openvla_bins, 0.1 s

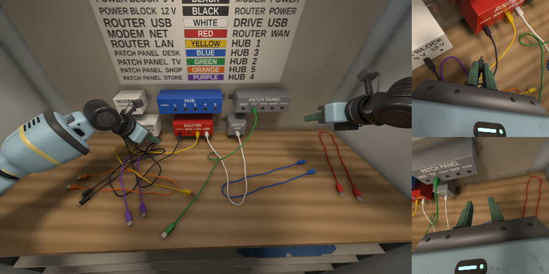R 351 -62 473, -8 0 100, 100 -6 8, 34. L -197 12 576, 42 35 84, 73 43 -54, 11. Base. Head 0 40. Camera 480, 0 -76 -64

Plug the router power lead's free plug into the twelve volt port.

128 128 128 128 128 128 78 123 127 127 129 111 112 0 128 128 128 128 128
